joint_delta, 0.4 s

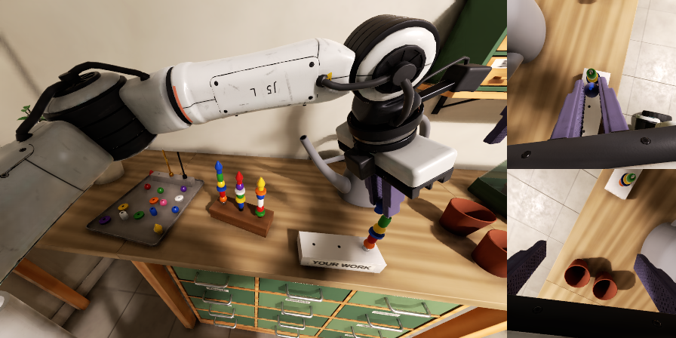R joints 155 55 -125 84 -58 115 -85, 392 -387 327, 0 0 -100, 94 34 0, 128. L joints 107 -3 -80 85 -84 73 22, 402 -209 210, 17 -46 -87, -94 -34 0, 19. Torso joints 306. Base. Head 6 35. Camera 158 9 443, 81 9 -57, 10 -99 0

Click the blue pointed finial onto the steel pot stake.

L498493498494495493496481 B500500500
